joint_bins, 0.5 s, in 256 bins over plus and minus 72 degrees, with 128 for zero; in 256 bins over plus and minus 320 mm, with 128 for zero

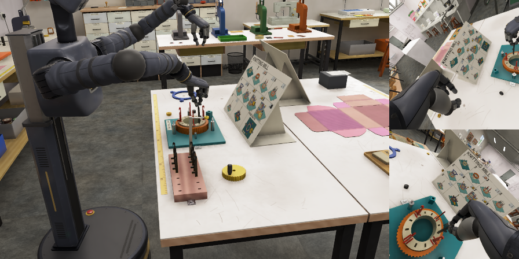R joints 106 27 -107 107 66 -49 59, 543 15 141, 6 5 -100, 82 57 8, 0, tips 15 39 124, 16 53 126, 6 45 65, -10 42 57, -22 41 52. L joints 103 68 -71 90 96 -83 -1, 546 376 317, 0 0 -100, -91 42 0, 5, tips 16 -32 124, 16 -61 125, 6 -44 74, -9 -40 65, -21 -39 59. Torso joints 634. Base. Camera 597 -1322 629, -5 91 -41, 100 4 -3

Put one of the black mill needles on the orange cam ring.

127 128 128 127 127 129 127 1 128 128 128 128 128 128 128 128 128 128 128 128 128 128 128 128 128 128 128 128 128 128 13 128 128 128 128 128 128 128 128 128 128 128 128 128 128 128 128 128 128 128
